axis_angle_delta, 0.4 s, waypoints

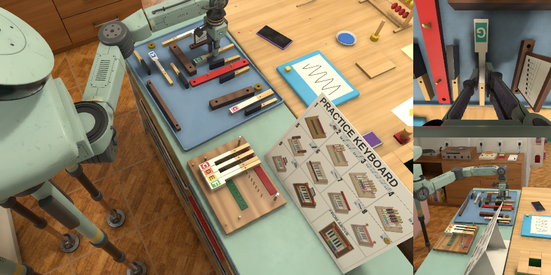R 771 312 38, 0 0 -100, -6 100 0, 11. Base. Camera 293 -545 1012, 23 45 -86, 89 -46 0

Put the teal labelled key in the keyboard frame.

position: -1.0 -2.7 5.4; rotation: -0.04 -1.00 0.08 0.1; gripper: 0.0
base: 0.0 0.0 0.0
